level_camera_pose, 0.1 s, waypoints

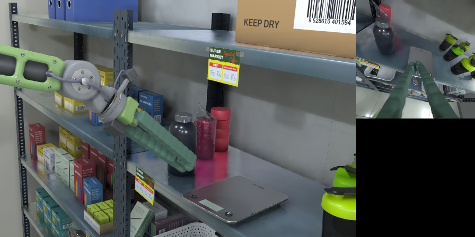R 28 343 904, 68 63 38, 70 -41 -58, 0. Camera 1844, 1 26 97, 100 -4 0
R507586476568563538570459442000

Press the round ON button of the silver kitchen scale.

R511589476565564540567475430000
